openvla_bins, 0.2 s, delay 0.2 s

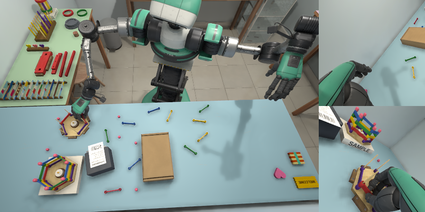R -450 67 954, -19 59 78, -57 58 -58, 0, tips 18 44 123, 22 62 125, 4 55 125, -13 53 120, -28 66 110. L 437 -85 639, -2 49 87, 31 -83 47, 96, tips 15 12 123, 21 -106 124, 4 -106 125, -13 -107 122, -28 -104 102. Base. Camera 912, 1 -48 -88

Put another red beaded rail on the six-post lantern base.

127 127 123 128 128 128 16 128 126 128 128 129 128 128 129 128 128 129 128 128 129 128 128 128 128 128 128 128 255 128 128 128 128 128 128 128 128 128 128 128 128 128 128 128 128 128 128
